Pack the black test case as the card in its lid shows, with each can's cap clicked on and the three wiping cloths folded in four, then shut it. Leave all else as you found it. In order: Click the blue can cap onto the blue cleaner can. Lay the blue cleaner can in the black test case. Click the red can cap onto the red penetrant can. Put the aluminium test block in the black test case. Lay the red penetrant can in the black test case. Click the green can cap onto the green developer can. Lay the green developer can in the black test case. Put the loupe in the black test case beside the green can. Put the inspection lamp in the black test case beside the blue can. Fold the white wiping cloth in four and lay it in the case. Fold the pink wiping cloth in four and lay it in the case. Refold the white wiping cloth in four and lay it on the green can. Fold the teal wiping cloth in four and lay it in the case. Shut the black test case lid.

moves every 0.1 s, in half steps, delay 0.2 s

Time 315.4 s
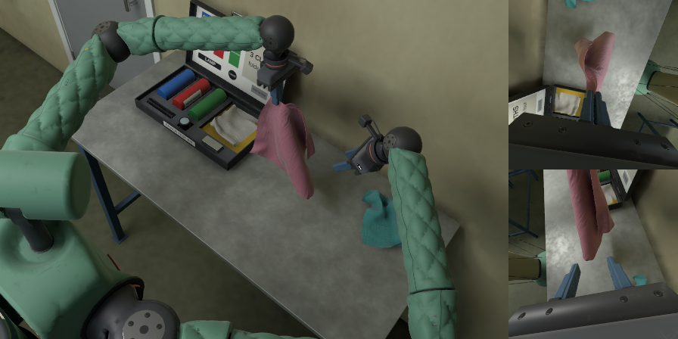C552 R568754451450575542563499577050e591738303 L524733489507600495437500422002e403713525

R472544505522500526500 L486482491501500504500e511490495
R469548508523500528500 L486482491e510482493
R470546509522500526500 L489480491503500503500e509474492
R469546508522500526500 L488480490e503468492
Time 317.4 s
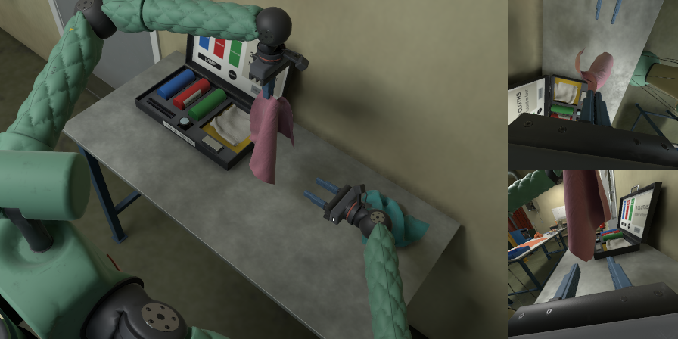C552 R552785455423509563563500577050e582778294 L517723483500600500437500422002e399693521

hold
hold
hold
hold
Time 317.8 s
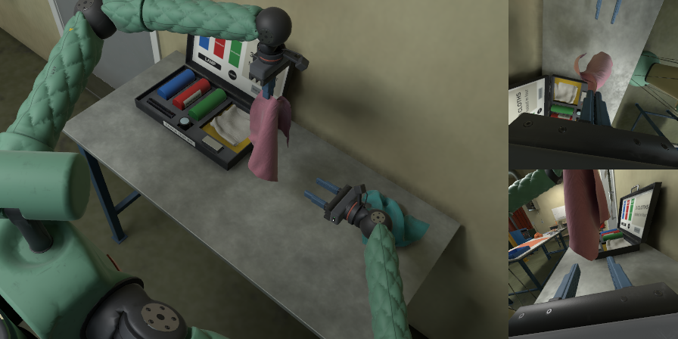C552 R552785455423509563563500577050e582778294 L517723483500600500437500422002e399693521

hold
hold
hold
hold
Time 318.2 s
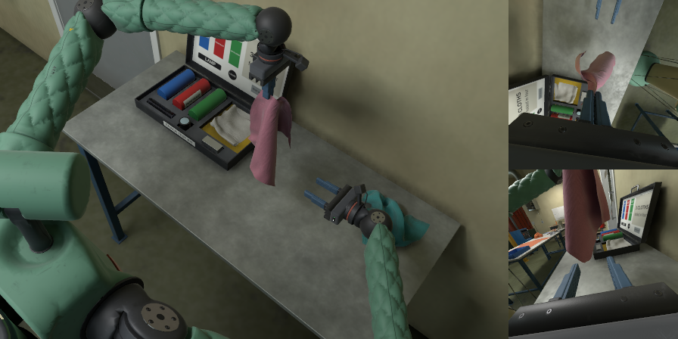C552 R552785455423509563563500577050e582778294 L517723483500600500437500422002e399693521

hold
hold
hold
hold
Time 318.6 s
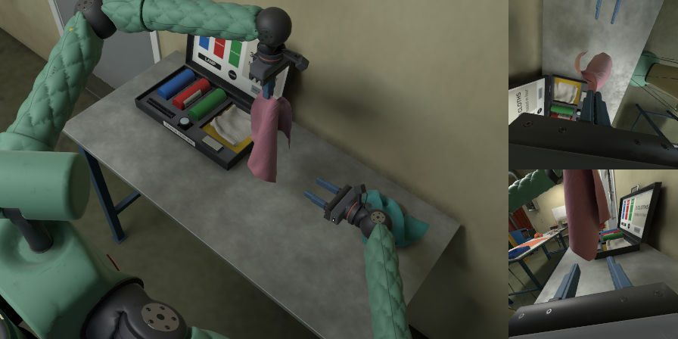C552 R552785455423509563563500577050e582778294 L517723483500600500437500422002e399693521

hold
hold
hold
hold
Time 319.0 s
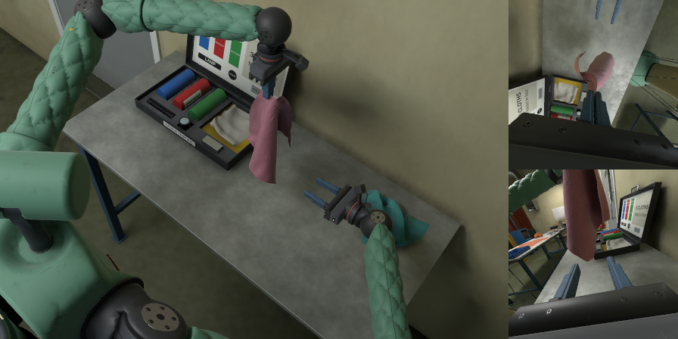C552 R552785455423509563563500577050e582778294 L517723483500600500437500422002e399693521

hold
hold
hold
hold
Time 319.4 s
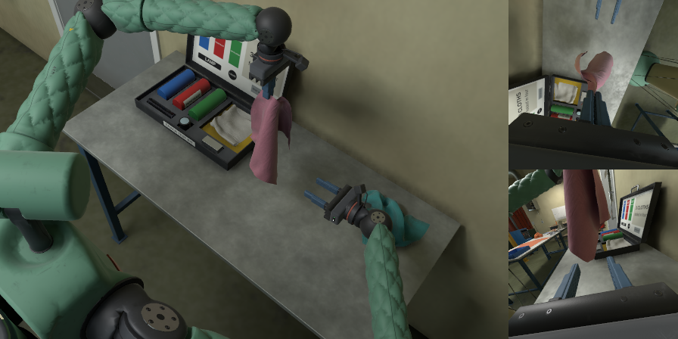C552 R552785455423509563563500577050e582778294 L517723483500600500437500422002e399693521

hold
hold
hold
hold
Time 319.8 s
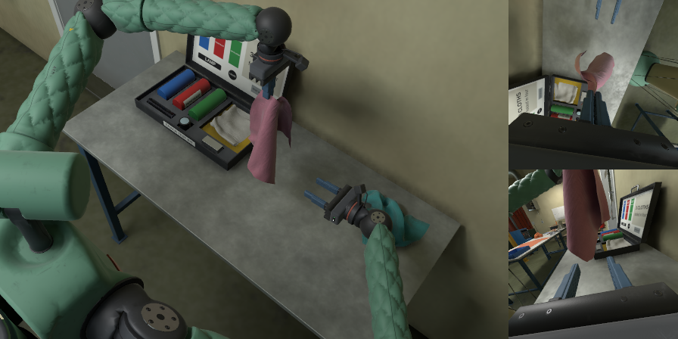C552 R552785455423509563563500577050e582778294 L517723483500600500437500422002e399693521

hold
hold
hold
hold
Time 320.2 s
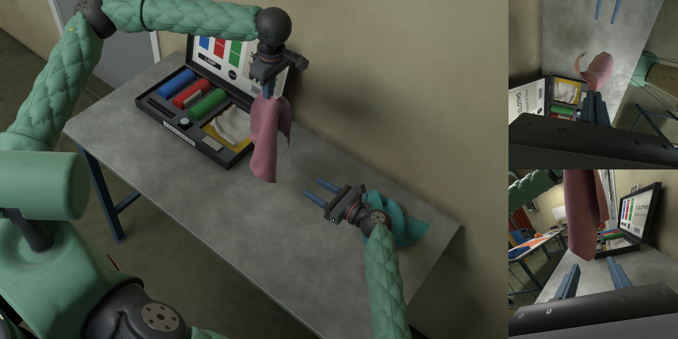C552 R552785455423509563563500577050e582778294 L517723483500600500437500422002e399693521

hold
hold
hold
hold
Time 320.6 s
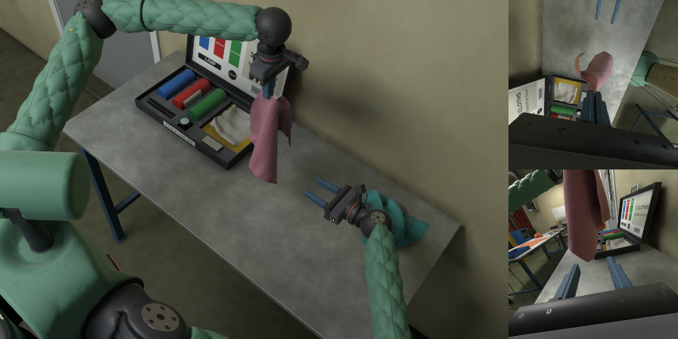C552 R552785455423509563563500577050e582778294 L517723483500600500437500422002e399693521

hold
hold
hold
hold
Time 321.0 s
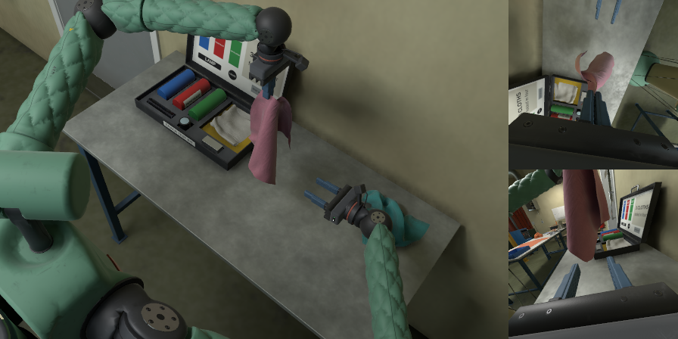C552 R552785455423509563563500577050e582778294 L517723483500600500437500422002e399693521

R494490505499502499500
R491484511499506499500e498514516
R487474518497510497500e495522515
R482468525496516496500e495522515
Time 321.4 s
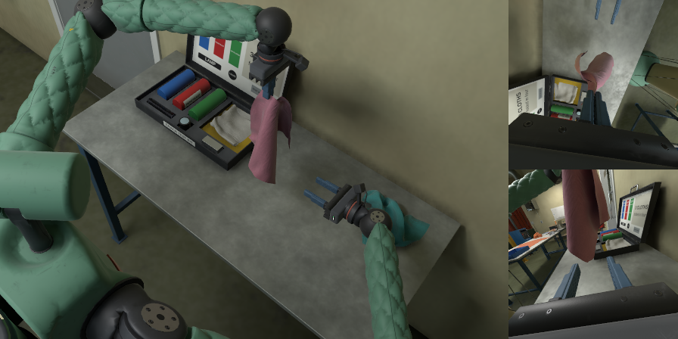C552 R552783456424509564565500576050e582778294 L517723483500600500437500422002e399693521

R479460531496518496500e499512520
R478456535494520497500
R476454536493522496500
R476452536495522494500
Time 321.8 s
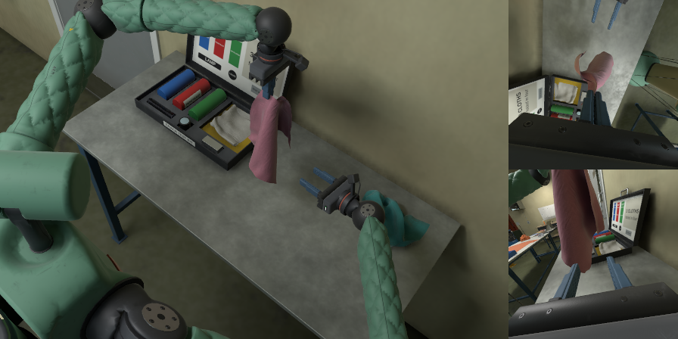C552 R548777462433514573574501568050e582778296 L517723483500600500437500422002e399693521

R475454537495522494500
R475460537496520496500
R472470543496516496500
R469482549497510497500e515470557
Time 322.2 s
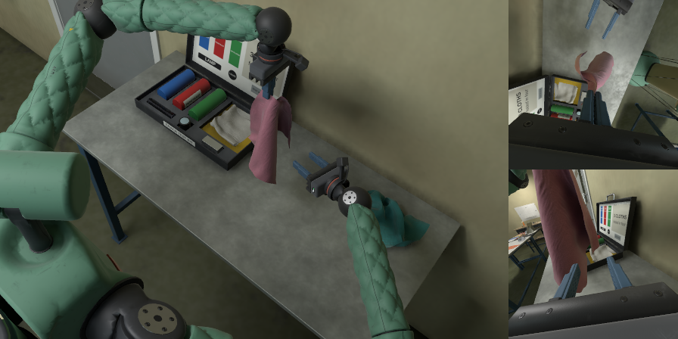C552 R544768470445519582583500556050e586769300 L517723483500600500437500422002e399693521

R465496550
R465506550
R470508544
R473508539
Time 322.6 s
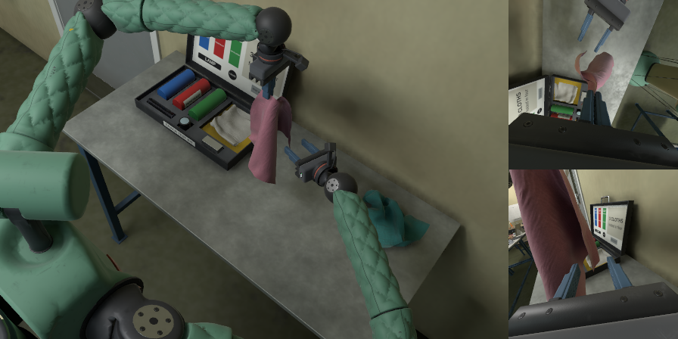C552 R538767481449520584586500552050e588764311 L517723483500600500437500422002e399693521

R479504528
R482502519
hold
hold
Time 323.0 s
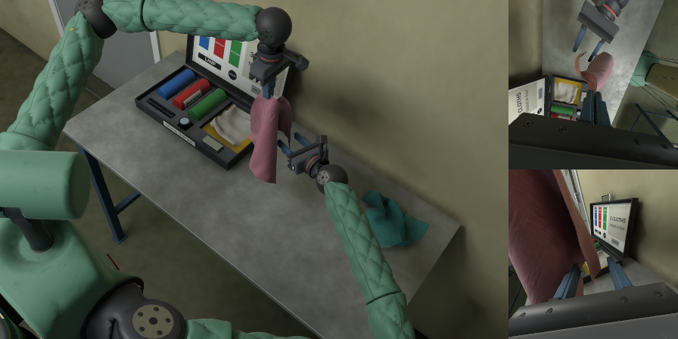C552 R534769488449520584586500552050e588765318 L517723483500600500437500422002e399693521

R497496500
hold
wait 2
R496496498500502500497
hold
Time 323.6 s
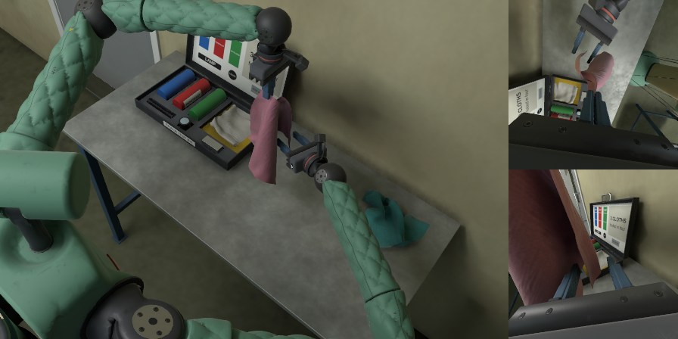C552 R533769488449521584586500552050e588765319 L517723483500600500437500422002e399693521

hold
hold
hold
R496498501
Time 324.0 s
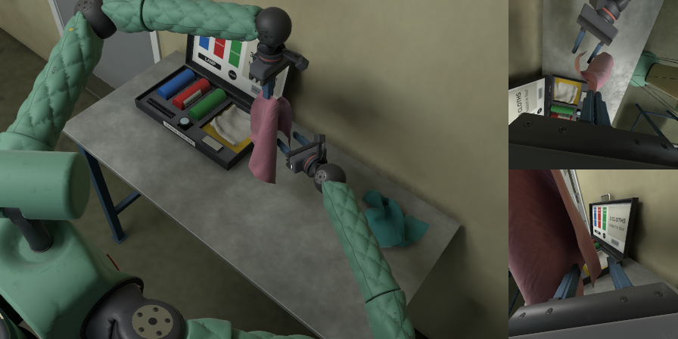C552 R533769488450520584586500551050e588764318 L517723483500600500437500422002e399693521

R496498501500500500497
hold
R496496498499500499497
hold
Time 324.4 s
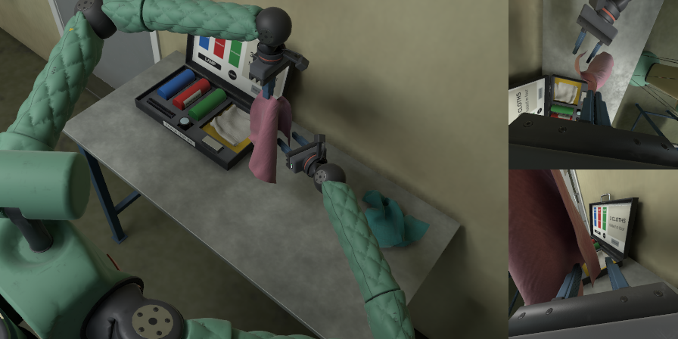C552 R533769488450520584586500551044e588765318 L517723483500600500437500422002e399693521

R497496500500500500497
hold
R494496500500500500497
hold
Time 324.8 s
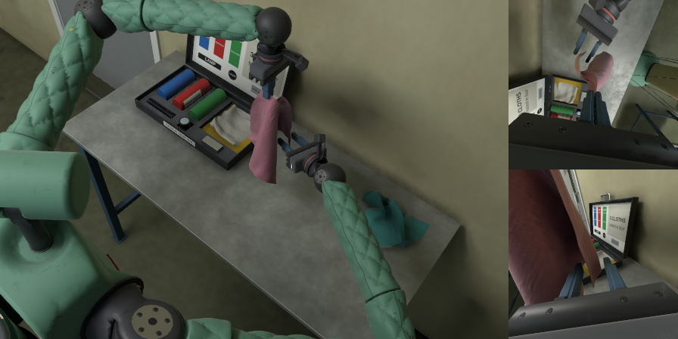C552 R534769488450521584586500551038e588764318 L517723483500600500437500422002e399693521

R497496500500500500497
hold
R496496498500500500497
hold
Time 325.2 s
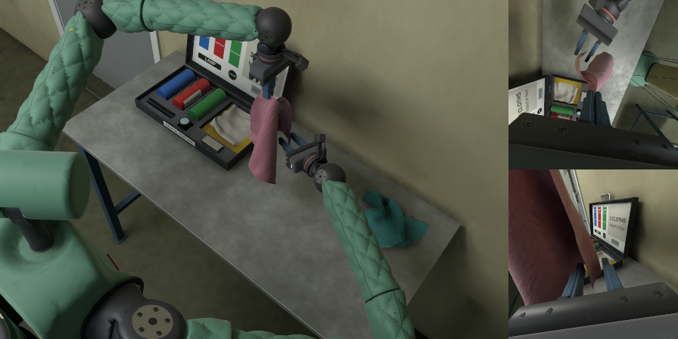C552 R534769488450521584586501551032e588765318 L517723483500600500437500422002e399693521

R496496501499500499497
R496498501
R497498500501500499497
R496498498
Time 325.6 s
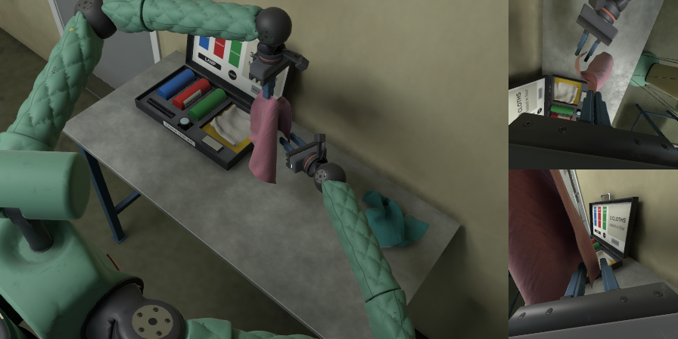C552 R533769488450521584586500551026e589764319 L517723483500600500437500422002e399693521

R496496498500500500497
hold
R497496500500500500497
hold
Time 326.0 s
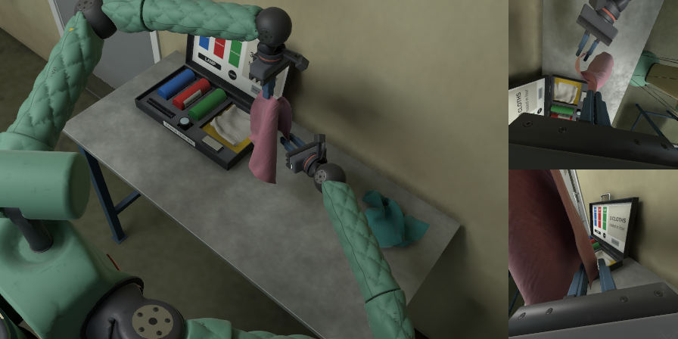C552 R533769488450521584586500551020e588764318 L517723483500600500437500422002e399693521

R496496501500500500497
hold
R496496498500500500497
Re498504510
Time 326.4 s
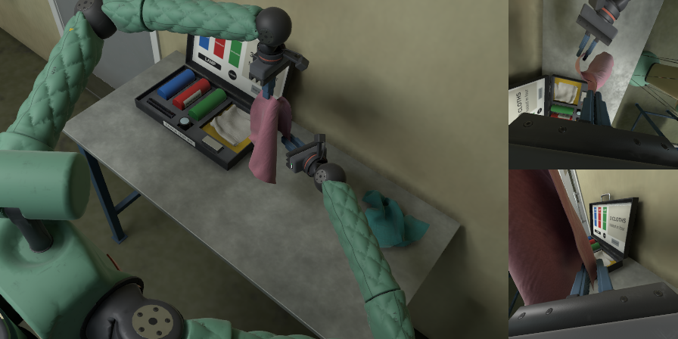C552 R533769488450521584586500551014e588765319 L517723483500600500437500422002e399693521

R496498498500500500497
hold
R496498501499500499497
hold
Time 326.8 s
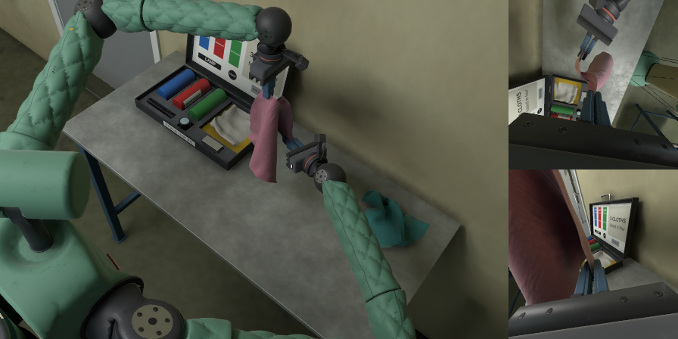C552 R533769488450520584586501551005e588764318 L517723483500600500437500422002e399692521

hold
hold
hold
R496496498500500500506
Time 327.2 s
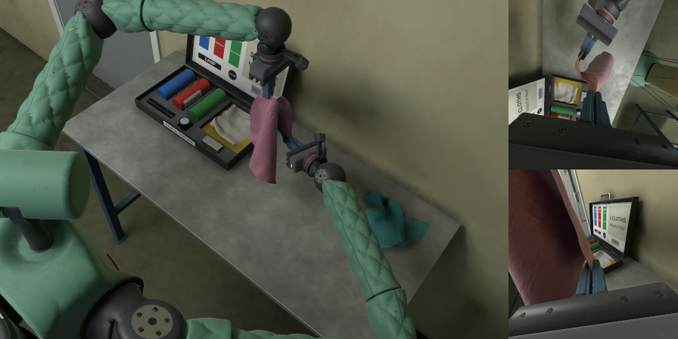C552 R533769488450521584586500551002e589763319 L517723483500600500437500422002e399692521

hold
hold
hold
hold
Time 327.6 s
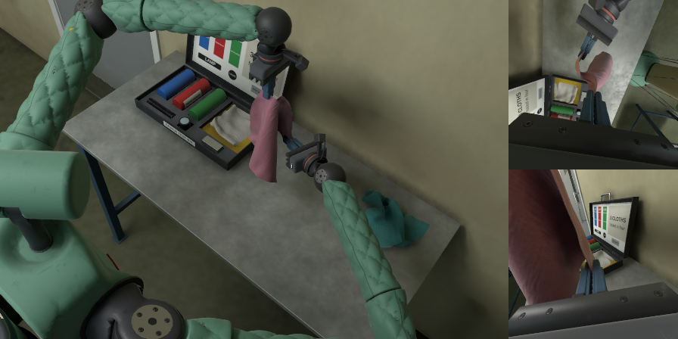C552 R533769488450521584586501551002e589763319 L517723483500600500437500422002e399692521

hold
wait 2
R497492491497500497500 L493500496
R499488479495498494500 L486504491
R500480465489494491500 L479510484
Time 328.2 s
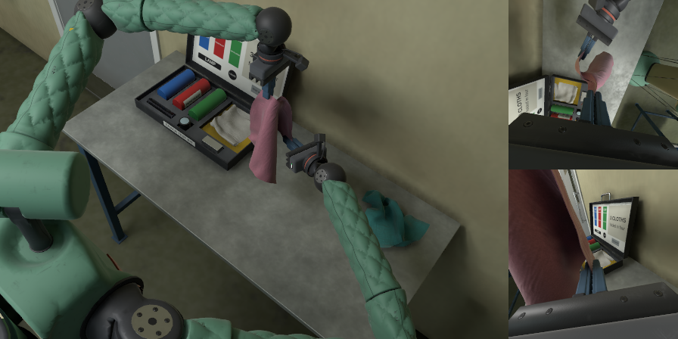C552 R533769488450521584586501552002e589762318 L517723483500600500437500422002e399693521

R501474455486492488500 L474514478
R504470444482492487500 L470516474
R503468436479492484500 L467520471
R503466434478490482500 L466520469
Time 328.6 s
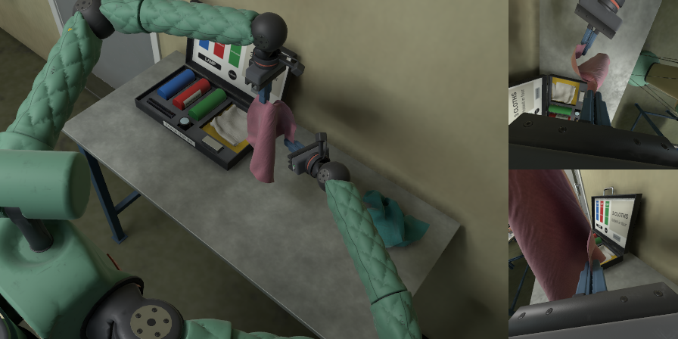C552 R534765480448531580584499555002e590754312 L513726480500600500437500422002e396694523

R505466432478490482500e502454476 L466522469
R506466434478490482500e502456473 L466522469
R506466434479490484500e501460475 L467522468
R502468432478490485500 L467522468e496512504
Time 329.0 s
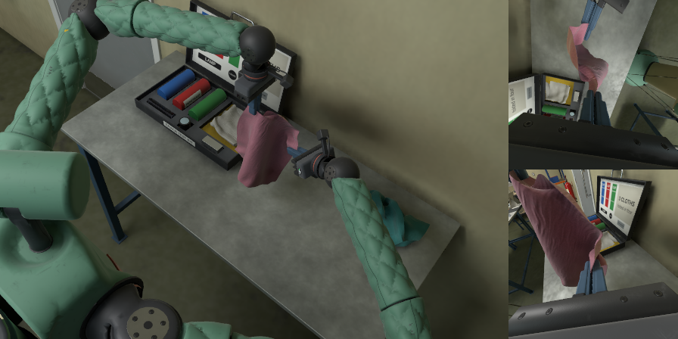C552 R536759466448549570580498560002e590743303 L507731473500600500437500422002e392697524

R499470429476490484500 L467524468e496512504
R495474431477490481500 L470522468499500499500e494514505
R491480432477490481500 L470524468497500497500e493520507
R486486439478492480500 L470522468
